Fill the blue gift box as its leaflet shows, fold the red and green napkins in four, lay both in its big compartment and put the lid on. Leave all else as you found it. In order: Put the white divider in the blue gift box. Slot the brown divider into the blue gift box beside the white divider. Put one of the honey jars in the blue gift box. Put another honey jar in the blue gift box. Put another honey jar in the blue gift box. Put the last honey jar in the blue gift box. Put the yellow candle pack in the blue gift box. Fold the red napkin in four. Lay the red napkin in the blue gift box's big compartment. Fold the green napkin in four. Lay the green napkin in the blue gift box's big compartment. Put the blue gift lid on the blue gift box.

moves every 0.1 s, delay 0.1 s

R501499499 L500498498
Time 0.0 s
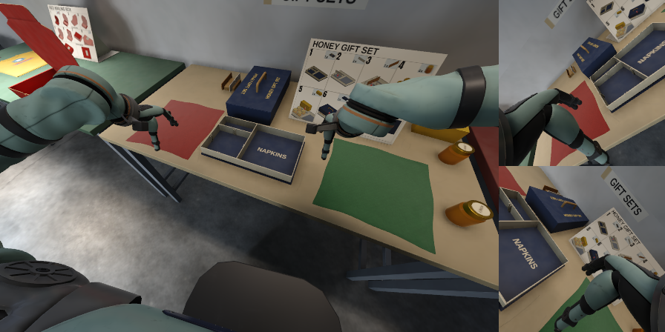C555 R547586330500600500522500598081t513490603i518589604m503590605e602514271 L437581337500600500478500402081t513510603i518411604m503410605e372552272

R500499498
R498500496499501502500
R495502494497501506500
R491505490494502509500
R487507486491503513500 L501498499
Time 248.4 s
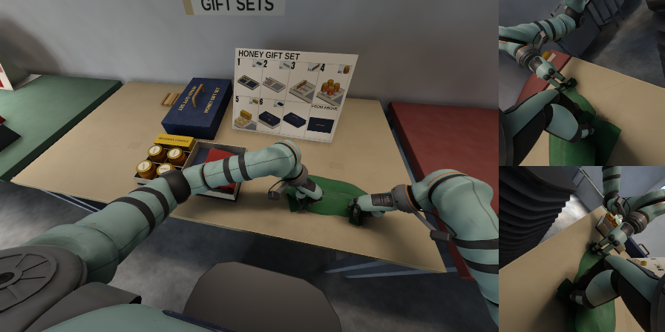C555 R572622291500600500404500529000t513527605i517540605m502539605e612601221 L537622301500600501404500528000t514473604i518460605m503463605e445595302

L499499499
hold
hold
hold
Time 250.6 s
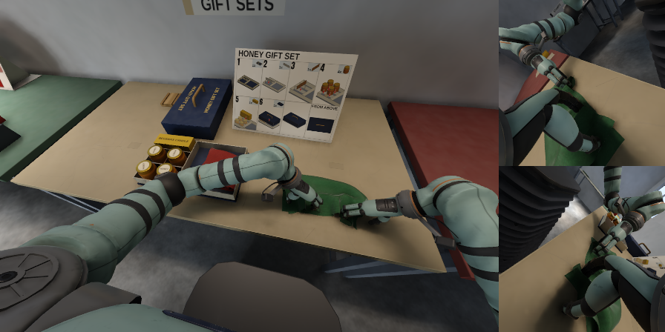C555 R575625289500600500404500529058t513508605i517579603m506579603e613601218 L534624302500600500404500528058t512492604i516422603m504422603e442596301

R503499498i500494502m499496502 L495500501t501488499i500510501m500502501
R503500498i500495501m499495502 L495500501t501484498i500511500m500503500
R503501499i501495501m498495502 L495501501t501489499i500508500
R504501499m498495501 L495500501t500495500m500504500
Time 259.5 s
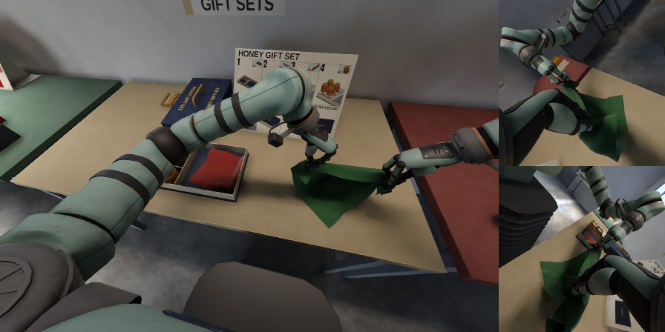C555 R580587300500600500404500528000t513536606i519541605m502540606e625575236 L537587313501600499404501529000t513467606i518458605m503459607e448570315

hold
hold
hold
hold
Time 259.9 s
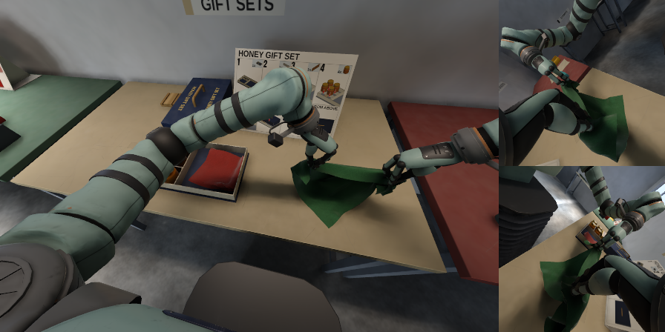C555 R580587300500600500404500528000t513536606i519541605m502540606e625575236 L537587313501600499404501529000t513467606i518458605m503459607e448570315

hold
hold
hold
hold
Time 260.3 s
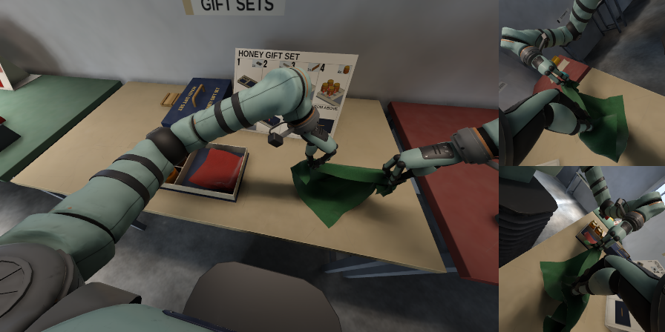C555 R580587300500600500404500528000t513536606i519541605m502540606e625575236 L537587313501600499404501529000t513467606i518458605m503459607e448570315

R496498500 L500489500500495500500
R492497502 L502478502500490500500
R489496503 L504469504501486500500
R488497504 L505463504501483500500e507473506
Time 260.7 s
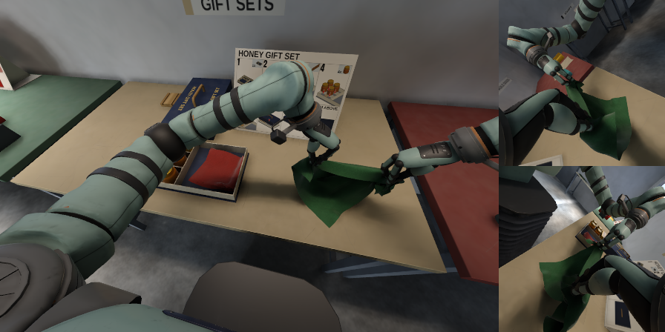C555 R578587301500600500404500529000t513536606i519541605m502540606e625575237 L537583314500600499402501522000t513467606i518458605m503459607e448567316

R488496504 L506460504500482500500e508470505
R488496504 L505461504500482500500e507467504
R490497503 L504468503501485500500e506472502
R493498502 L502477502501490500500
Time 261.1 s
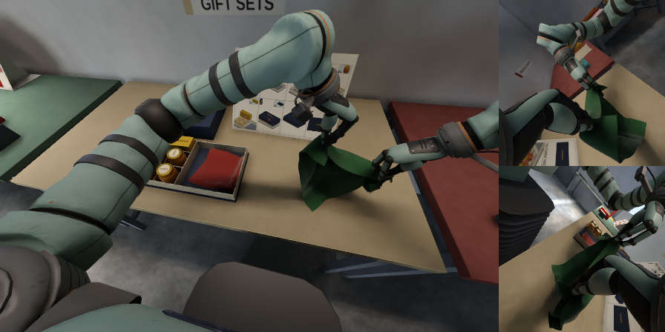C555 R573586303500600500404500528000t513536606i519541605m502540606e623575241 L541565316500600500400500492000t514467606i518458605m503459607e451550319

L500487501500495500500
R498498499
hold
hold
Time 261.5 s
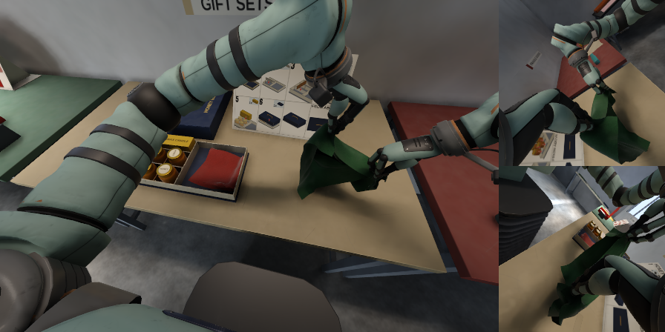C555 R572586304500600500404500528000t513536606i519541605m502540606e623575242 L541561317500600500401500485000t514467606i518458605m503459607e452547319

hold
hold
Rt502526489i497484492m502493496
Rt501510496i499500500m501503499
Rt499487500i500516501m500520501
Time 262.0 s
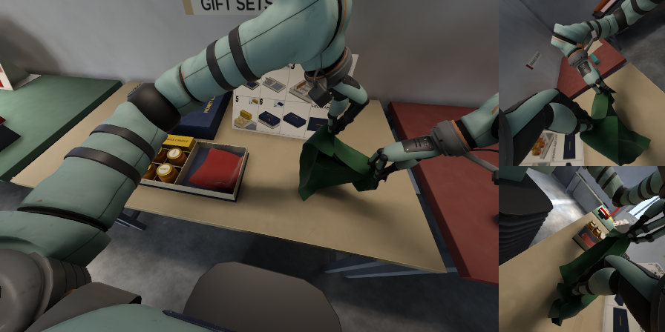C555 R572586304500600500404500529000t513536605i518542606m501541606e623575242 L541561317500600500401500485000t514467606i518458605m503459607e452547319

Rt500473499i500525500m500528500
Rt501471499i499524499m501527500
R499498500500499500500t500480499i499518499m502515499
Ri499508499
